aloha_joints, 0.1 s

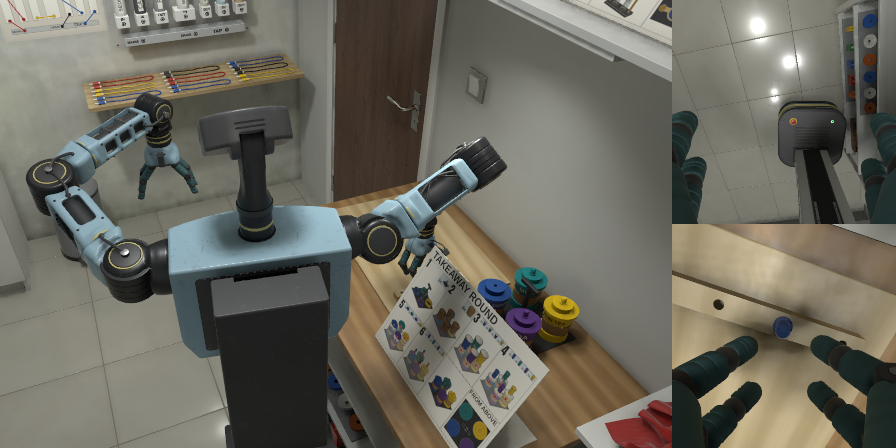R joints -32 118 -16 108 -74 37 76, 350 -462 79, 0 0 -100, -47 88 0, 35, tips 19 -25 131, 19 26 131, -19 25 131, -19 -25 131. L joints 105 38 -93 85 -79 97 -43, 524 181 329, 0 0 -100, 0 -100 0, 112, tips 19 66 131, 19 -66 131, -19 -66 131, -19 66 131. Torso joints 761. Base. Camera -824 67 1207, 77 -19 -61, -23 -97 2
[1.826, 0.666, -1.617, 1.480, -1.382, 1.699, -0.749, 1.00, 0.019, 0.066, 0.131, 0.019, -0.066, 0.131, -0.019, -0.066, 0.131, -0.019, 0.066, 0.131, -0.552, 2.062, -0.276, 1.884, -1.299, 0.647, 1.332, 0.31, 0.019, -0.025, 0.131, 0.019, 0.026, 0.131, -0.019, 0.025, 0.131, -0.019, -0.025, 0.131, 0.761, 0.000, 0.000, 0.000]

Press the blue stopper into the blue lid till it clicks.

[1.826, 0.666, -1.617, 1.480, -1.382, 1.699, -0.749, 1.00, 0.019, 0.066, 0.131, 0.019, -0.066, 0.131, -0.019, -0.066, 0.131, -0.019, 0.066, 0.131, -0.551, 2.056, -0.274, 1.884, -1.298, 0.646, 1.327, 0.31, 0.019, -0.025, 0.131, 0.019, 0.026, 0.131, -0.019, 0.025, 0.131, -0.019, -0.025, 0.131, 0.761, 0.000, 0.000, 0.000]
